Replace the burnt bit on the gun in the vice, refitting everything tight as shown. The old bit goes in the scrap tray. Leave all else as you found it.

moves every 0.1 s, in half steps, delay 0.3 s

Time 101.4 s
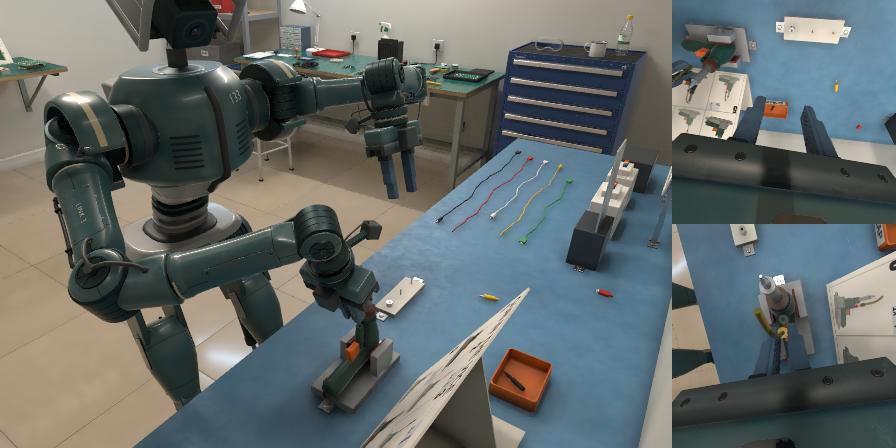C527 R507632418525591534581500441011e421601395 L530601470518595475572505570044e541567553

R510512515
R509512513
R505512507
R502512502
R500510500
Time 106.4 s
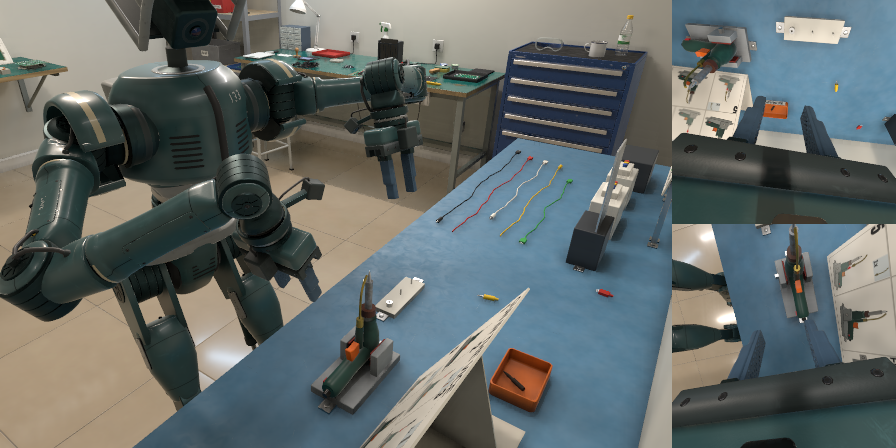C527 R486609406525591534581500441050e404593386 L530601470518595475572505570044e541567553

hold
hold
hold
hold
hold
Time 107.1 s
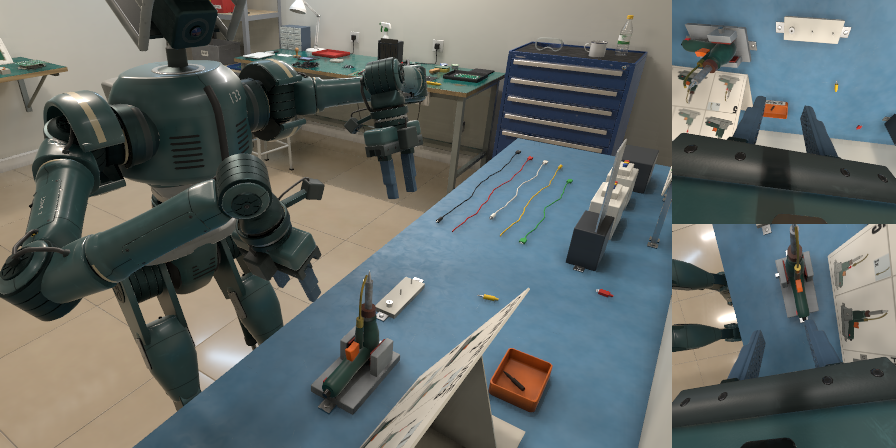C527 R486609406525591534581500441050e404593386 L530601470518595475572505570044e541567553

done
